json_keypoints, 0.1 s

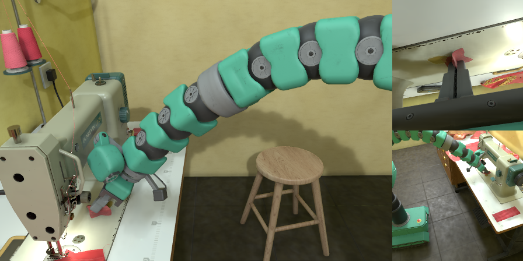R 869 -91 778, 66 10 -74, -16 99 0, 2. Camera 513 447 1250, 20 -88 -44, -98 -20 -4
{"arm": {"points": [789.5, -103.1, 867.1, 870.5, -101.4, 778.0, 867.1, -80.0, 777.9]}}

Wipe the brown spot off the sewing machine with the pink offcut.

{"arm": {"points": [789.9, -122.9, 866.0, 870.2, -119.9, 776.4, 867.0, -100.1, 776.4]}}
